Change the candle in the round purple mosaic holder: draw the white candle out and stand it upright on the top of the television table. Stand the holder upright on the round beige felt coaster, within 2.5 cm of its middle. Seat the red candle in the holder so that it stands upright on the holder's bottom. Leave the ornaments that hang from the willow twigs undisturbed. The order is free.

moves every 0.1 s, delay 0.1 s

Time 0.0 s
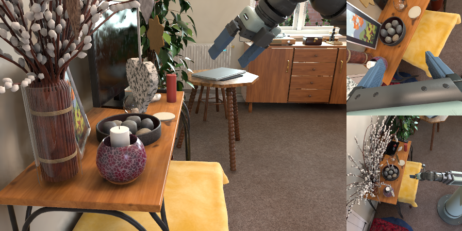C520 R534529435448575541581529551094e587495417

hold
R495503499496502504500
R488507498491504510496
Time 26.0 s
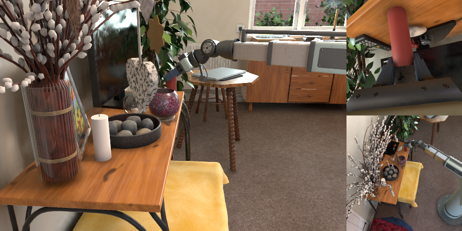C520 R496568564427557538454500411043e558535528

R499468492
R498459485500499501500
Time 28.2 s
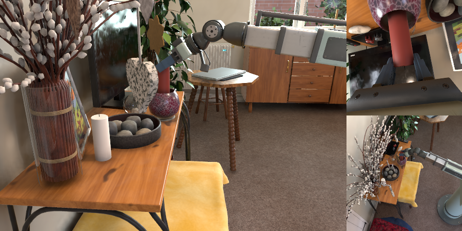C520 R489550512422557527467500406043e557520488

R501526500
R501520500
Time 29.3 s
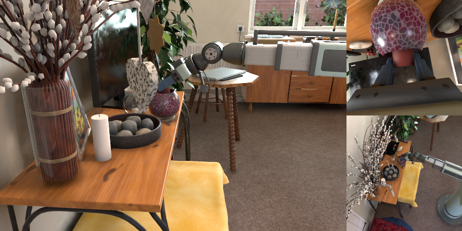C520 R489565512422557528467500406055e557533487

hold
hold
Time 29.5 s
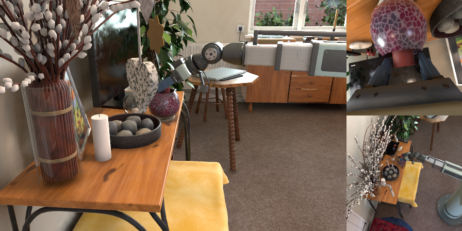C520 R489565512422557528467500406064e557533487

R506496498
R517490494
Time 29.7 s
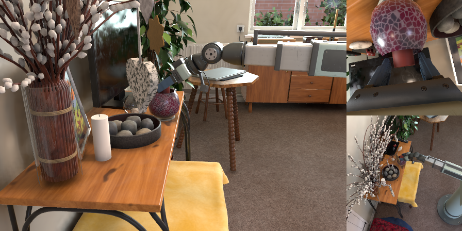C520 R490565511422557528467500406064e558532487

R529485489500500500503
R538483486
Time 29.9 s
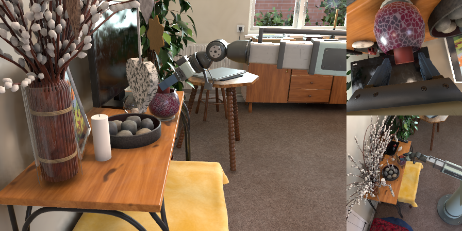C520 R496561509422557528467500406064e564530485

R544482484500500500508
R544484484
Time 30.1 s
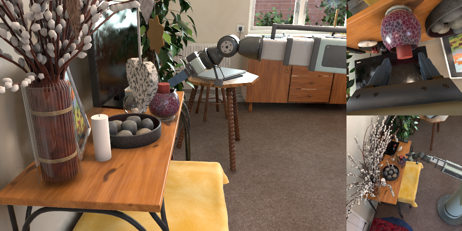C520 R503559507422557528467500406064e569528483

R540486485500500500508
R530490489
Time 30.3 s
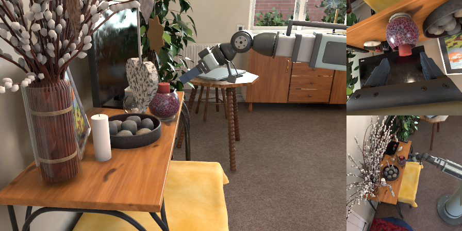C520 R513555503422557528467500406074e579525480

R519494493
R508497497
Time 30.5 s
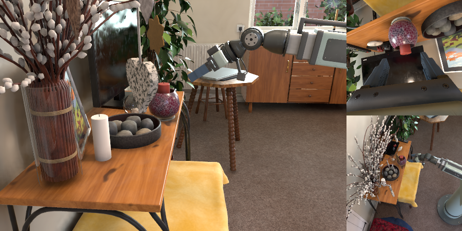C520 R519553501422557528467500406074e585523478

hold
R500500500
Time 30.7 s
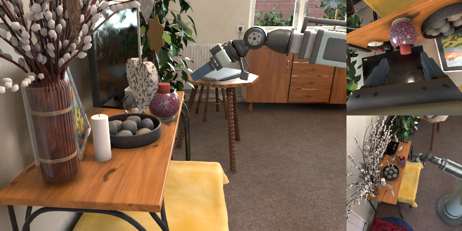C520 R520553501422557528467500406074e588523477

hold
hold
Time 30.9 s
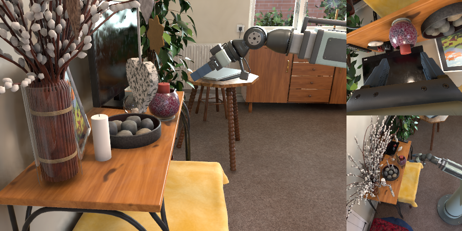C520 R520553501422557528467500406074e588523477

hold
hold
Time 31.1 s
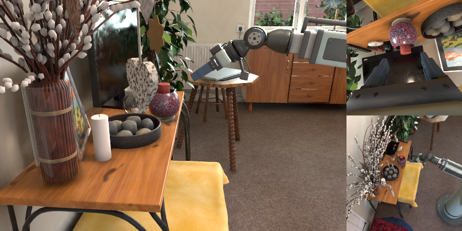C520 R520553501422557528467500406074e588523477

hold
hold
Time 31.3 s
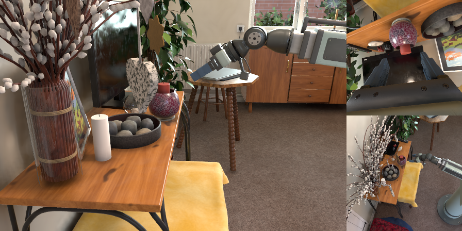C520 R520553501422557528467500406074e588523477

done
